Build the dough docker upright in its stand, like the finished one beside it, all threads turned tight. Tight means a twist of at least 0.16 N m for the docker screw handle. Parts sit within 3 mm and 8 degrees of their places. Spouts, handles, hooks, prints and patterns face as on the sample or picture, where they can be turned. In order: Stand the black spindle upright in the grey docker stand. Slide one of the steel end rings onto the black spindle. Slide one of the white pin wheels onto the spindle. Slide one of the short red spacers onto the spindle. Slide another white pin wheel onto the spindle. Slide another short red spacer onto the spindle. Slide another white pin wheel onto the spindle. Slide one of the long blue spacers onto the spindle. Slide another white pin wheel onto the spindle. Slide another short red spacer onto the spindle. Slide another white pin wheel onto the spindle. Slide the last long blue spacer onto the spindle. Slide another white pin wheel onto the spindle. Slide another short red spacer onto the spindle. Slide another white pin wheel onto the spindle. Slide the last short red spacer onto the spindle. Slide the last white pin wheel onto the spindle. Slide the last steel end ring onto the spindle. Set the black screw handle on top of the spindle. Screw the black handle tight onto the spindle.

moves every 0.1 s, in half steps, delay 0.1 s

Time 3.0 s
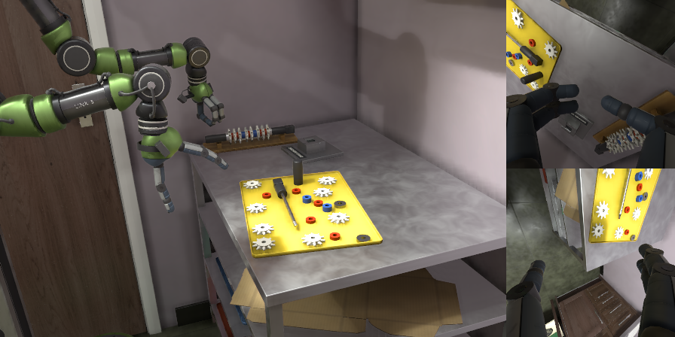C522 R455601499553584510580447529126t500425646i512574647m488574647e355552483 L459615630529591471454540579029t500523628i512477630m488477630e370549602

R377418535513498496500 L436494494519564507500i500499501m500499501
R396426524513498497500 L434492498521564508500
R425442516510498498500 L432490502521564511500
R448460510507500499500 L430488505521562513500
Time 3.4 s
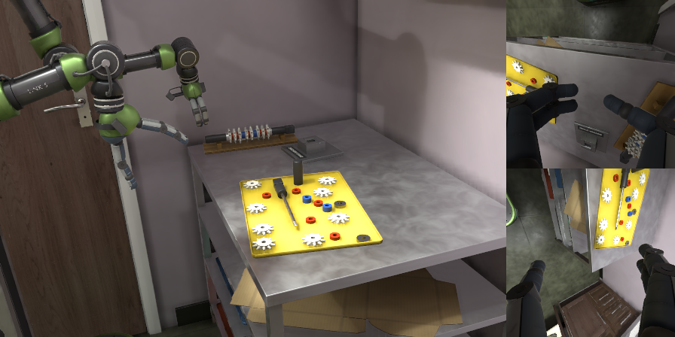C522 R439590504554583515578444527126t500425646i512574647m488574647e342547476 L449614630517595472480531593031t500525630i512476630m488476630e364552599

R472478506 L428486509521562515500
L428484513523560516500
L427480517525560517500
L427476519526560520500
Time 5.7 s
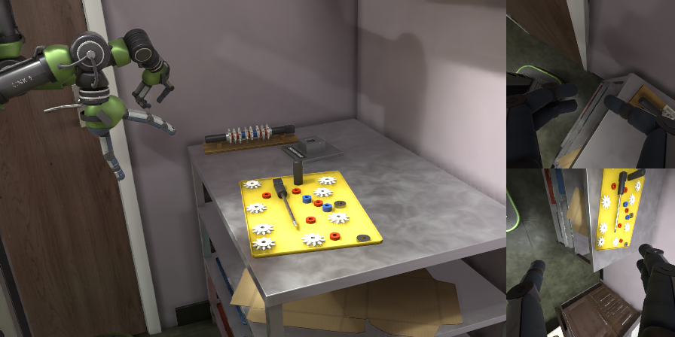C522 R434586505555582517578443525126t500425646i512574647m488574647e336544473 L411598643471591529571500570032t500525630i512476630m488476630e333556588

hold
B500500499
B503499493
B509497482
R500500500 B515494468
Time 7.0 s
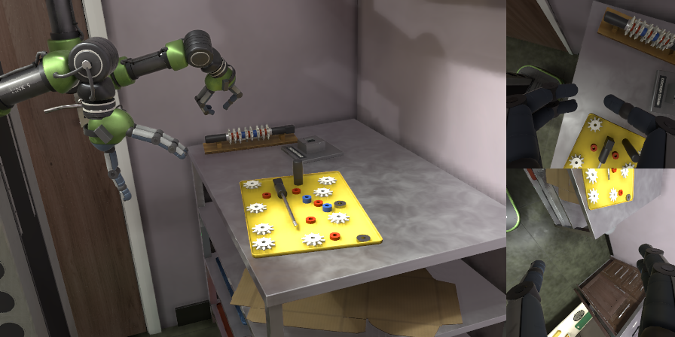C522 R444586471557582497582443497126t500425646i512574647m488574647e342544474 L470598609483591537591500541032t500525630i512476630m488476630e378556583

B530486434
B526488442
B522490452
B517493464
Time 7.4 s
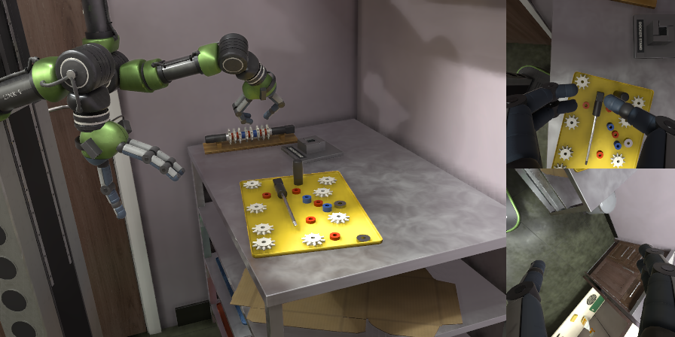C522 R445587449555582485579443479126t500425646i512574647m488574647e345543474 L500598577491591540598501521032t500525630i512476630m488476630e406556572

B511495477
B504498489
hold
hold
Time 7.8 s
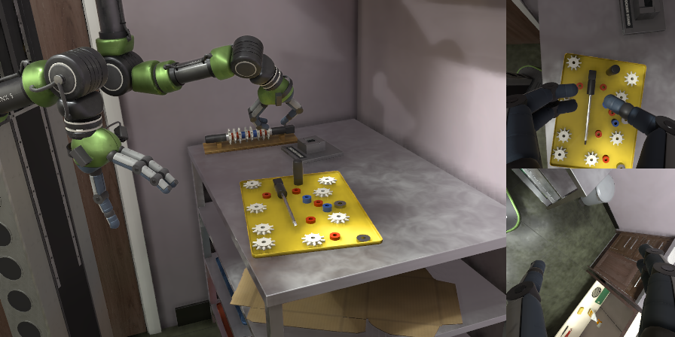C522 R444586442554582482578443474126t500425646i512574647m488574647e345543474 L507598567494591541599500515032t500525630i512476630m488476630e410556569

hold
hold
hold
hold
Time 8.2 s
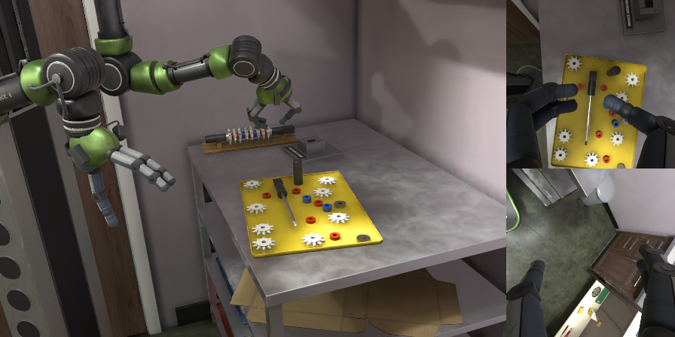C522 R443586443554582482578443475126t500425646i512574647m488574647e346544474 L506598568494591540599500515032t500525630i512476630m488476630e411556569

hold
hold
hold
R497502501 L497502501
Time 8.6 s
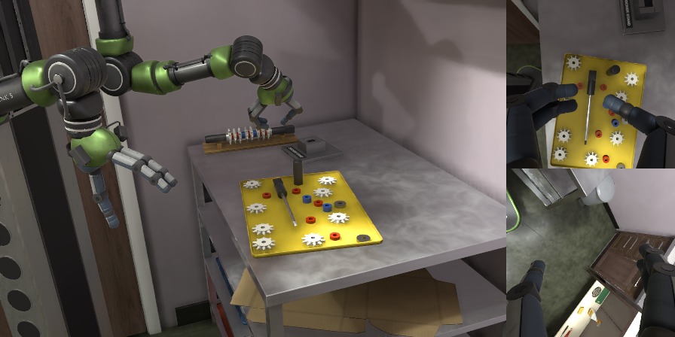C522 R444586443554582482578443474126t500425646i512574647m488574647e346544474 L506598568494591540599500515032t500525630i512476630m488476630e411556569

R498510499e500510500 L498510499e500510500
R500524500e500524500 L500524500e500524500
R500540500e500540500 L500540500e500540500
R499554502e498550499 L499554502e500550500
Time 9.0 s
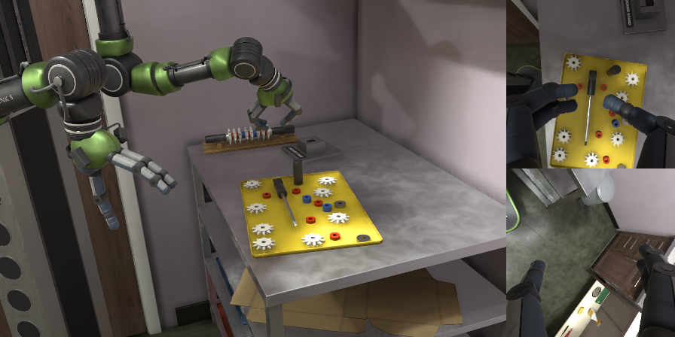C522 R444589443554582482578443474126t500425646i512574647m488574647e346546474 L506600568494591540599500515032t500525630i512476630m488476630e411559569

R497564501e497554501 L497564501e500556500
R497566501e497556501 L497564501e500558500
R497562501e500558500 L498560499e500558500
R498558499e500558500 L498556499e500558500
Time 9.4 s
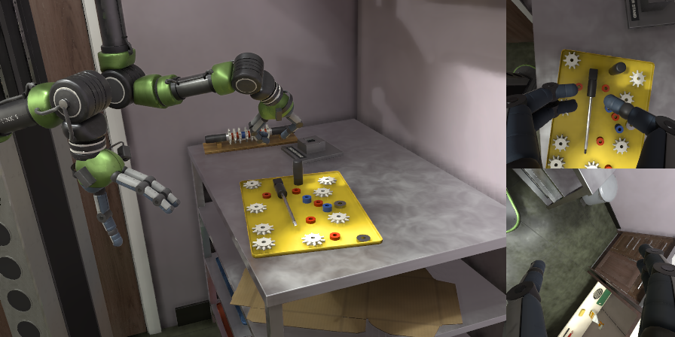C522 R444599443554582482578443474126t500425646i512574647m488574647e345555474 L506610568494591540599500515032t500525630i512476630m488476630e410568569

R498556499e500558500 L500556500e500558500
R500554500e500558500 L500556500e500558500
R500556500e500558500 L499558502e500556500
R499556502e500556500 L497556501e500556500
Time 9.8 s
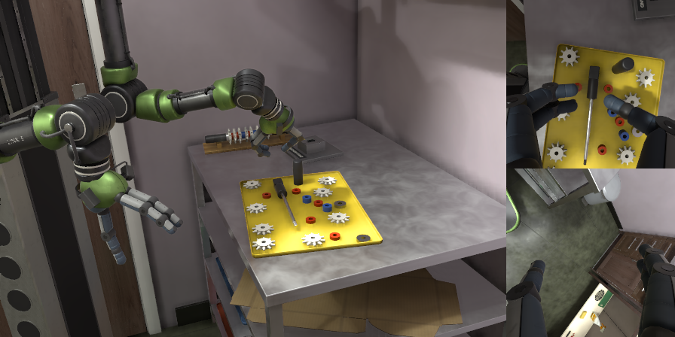C522 R444607443554582482578443474126t500425646i512574647m488574647e345562474 L506618568494591540599500515032t500525630i512476630m488476630e411575569

R497554501e500556500 L497554501e500556500
R497556501e500556500 L498554499e500556500
R498554499e500556500 L498554499e500556500
R498554499e500556500 L500554500e500556500
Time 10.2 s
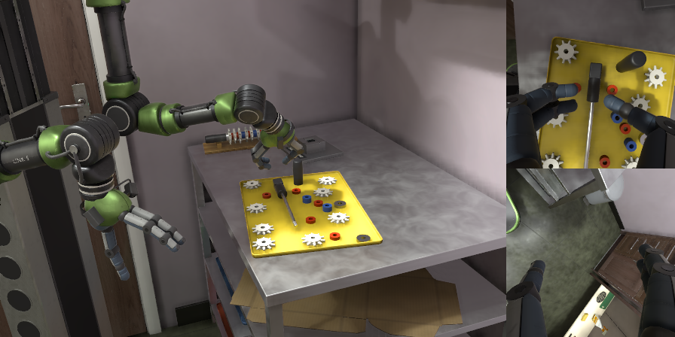C522 R444617443554582482578443474126t500425646i512574647m488574647e345574474 L506629568494591540599500515032t500525630i512476630m488476630e410586569

R500548500e501556498 L500548500e500556500
R500538500e503552499 L499538502e501552498
Re503536499 Le500534500
hold
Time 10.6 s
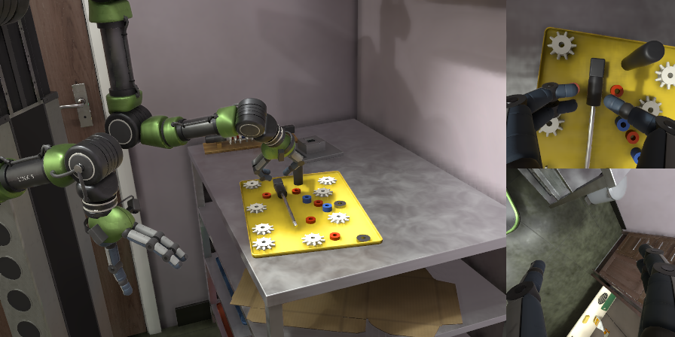C522 R444624443554582482578443474126t500425646i512574647m488574647e346580474 L506636568494591540599500515032t500525630i512476630m488476630e411592569

hold
hold
L503510499
L505520498
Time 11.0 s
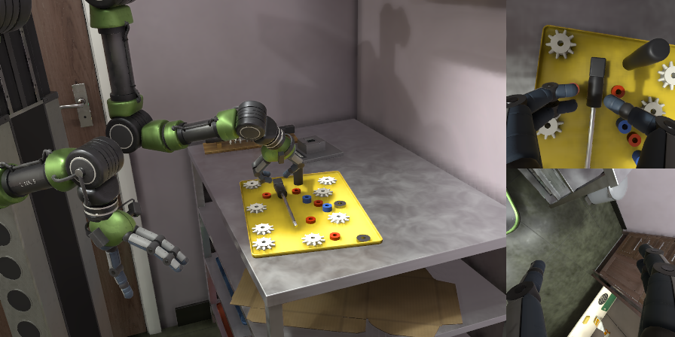C522 R444625443554582482578443474126t500425646i512574647m488574647e346582474 L506637568494591540599500515032t500525630i512476630m488476630e411595569

L512534499500498500500
L514542498
L512546499
L507544499
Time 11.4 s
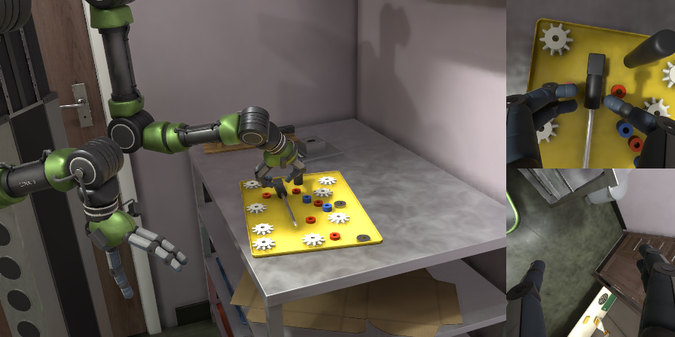C522 R444625443554582482578443474126t500425646i512574647m488574647e346582474 L508642568493591540599501515032t500525630i512476630m488476630e413595568

R497500501 L502538501
L500532500
L497520501
hold
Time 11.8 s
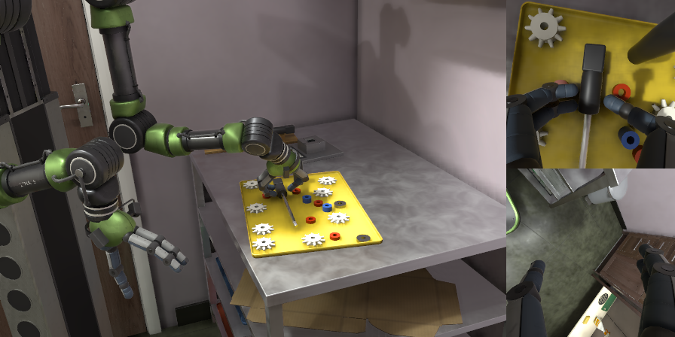C522 R444625443554582482578443474126t500425646i512574647m488574647e346582474 L509648568493591540599501516032t500525630i512476630m488476630e413595568

hold
Lt500496500i500504500m500504500
L498502499t500489500i500511500m500511500
Lt500495498i500503499m500503499
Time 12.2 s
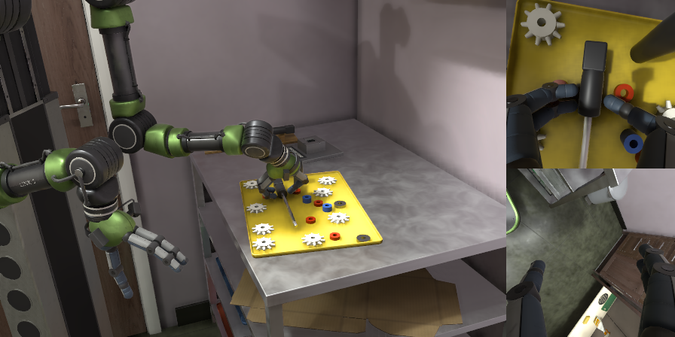C522 R444625443554582482578443474126t500425646i512574647m488574647e346582474 L509649568493591540599500516029t500524630i512478631m488478630e413595568

Lt500491494i500507497m500506497
Lt500485490i500510494m500510495
Lt500484490i500511494m500511495
Li500512494m500513495
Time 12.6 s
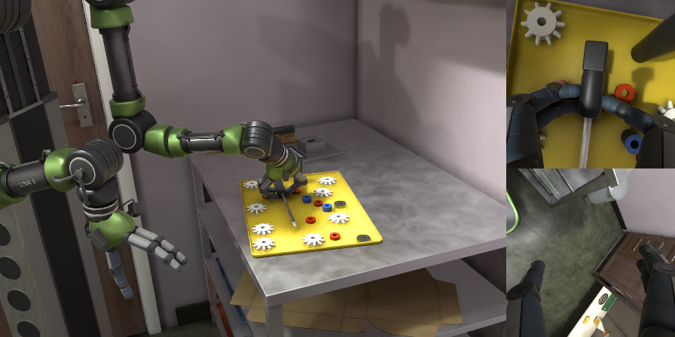C522 R444625443554582482578443474126t500425646i512574647m488574647e346582474 L509649568493591540599501516022t500520628i512481630m488480629e413595568

Lt500486492i500513494
Lt500488494i500512495m500512496
Lt500491496i500509497m500509497
hold
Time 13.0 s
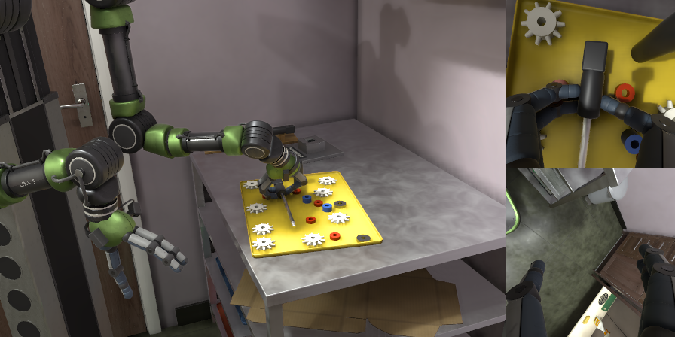C522 R444625443554582482578443474126t500425646i512574647m488574647e346582474 L509649568493591540599501515021t500519628i512481630m488481630e413595568

hold
L499488502i500509496
L499474502
L499460502
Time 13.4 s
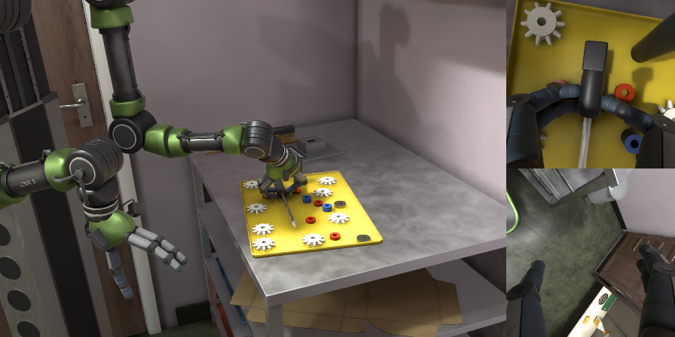C522 R444625443554582482578443474126t500425646i512574647m488574647e346582474 L509649568493591540599501515021t500519628i512481630m488481630e413595568

L499452502499498497500
L502452505496494494500t500489495i500510496m500510496
L503454513495490488500t500488494i500511495m500511495
L507448526488482479500t500486493i500512494m500512494
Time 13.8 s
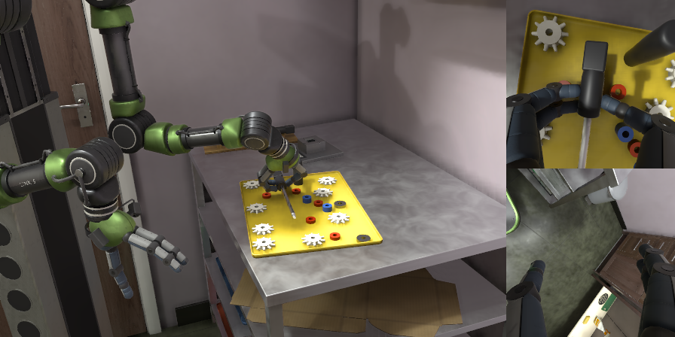C522 R444625443554582482578443474126t500425646i512574647m488574647e346582474 L509642568494592539599499517021t500519628i512481630m488481630e412595568

L510436538484472470500t500486492i500513494m500513494
L515428550480466461500
L518424558479462458500
L520428566477460457500
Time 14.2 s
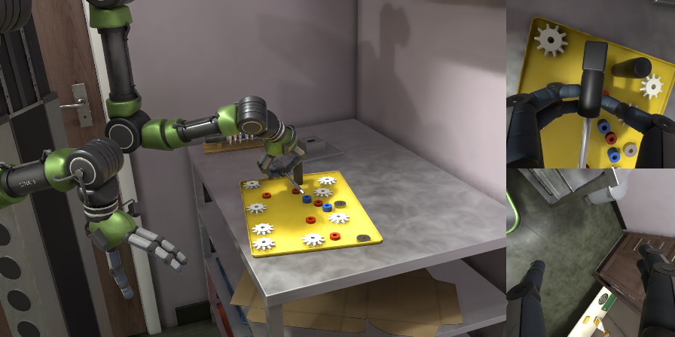C522 R444625443554582482578443474126t500425646i512574647m488574647e346582474 L511632574505595530593485532021t500519628i512481630m488481630e408594569

L524432573478460455500
L524438577478460455500
L527444581478460455500
L528450583476460454500
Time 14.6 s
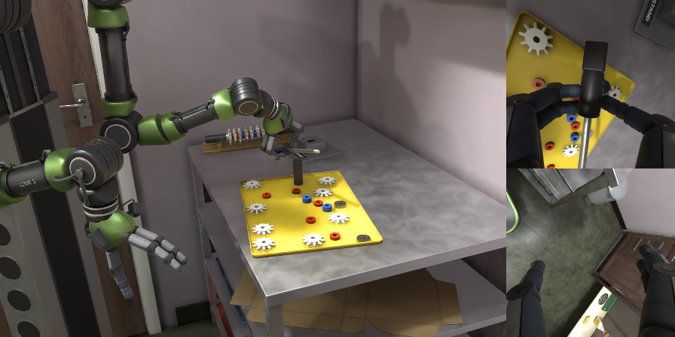C522 R444625443554582482578443474126t500425646i512574647m488574647e346582474 L516622585523595521578470555021t500519628i512481630m488481630e405594568

L528454586476460454500
L527460588476460454500
L529464589478460455500
L531470590478458455500
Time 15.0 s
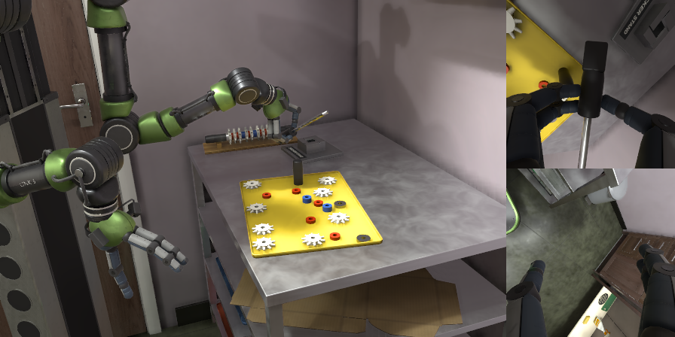C522 R444625443554582482578443474126t500425646i512574647m488574647e346582474 L520615597540591515558462572021t500519628i512481630m488481630e405594566

L530474591478458455500
L532480592476460454500
L530484591478460455500
L532490592476460454500
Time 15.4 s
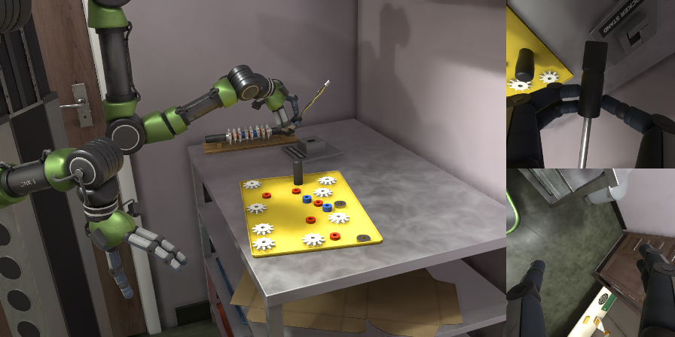C522 R444625443554582482578443474126t500425646i512574647m488574647e346582474 L526611612558580515530462588021t500519628i512481630m488481630e408594566

L532494592478458455500
L532502592476458454500
L532506592478458455500
L531516590476460454500
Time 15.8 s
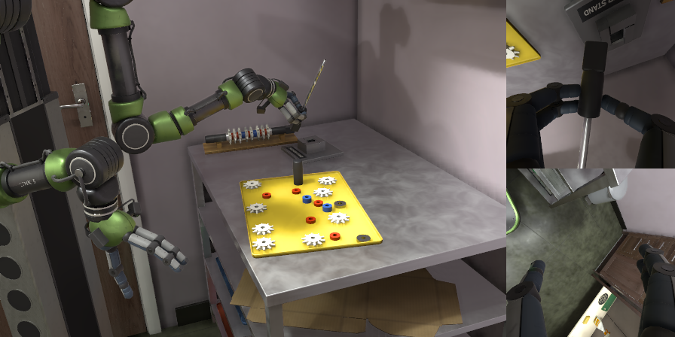C522 R444625443554582482578443475126t500425646i512574647m488574647e346582474 L532610627572566520500471596021t500519628i512481630m488481630e413595567

L532522588477460457500
L528534581477462457500t500487493i500513493m500513493
L527538572480464461500
L518536554483470467500
